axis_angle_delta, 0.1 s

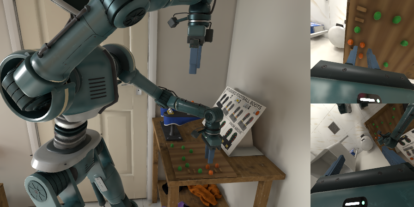R 413 52 487, 0 0 -100, 0 100 0, 110. L 491 226 59, 0 -1 -100, -39 92 -1, 28. Base. Camera 475 -613 583, -26 91 -32, 96 28 2

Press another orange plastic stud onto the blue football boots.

right position: 0.0 0.0 0.0
left position: 0.0 0.0 0.0; rotation: -0.51 -0.73 -0.46 0.1
base: 0.0 0.0 0.0
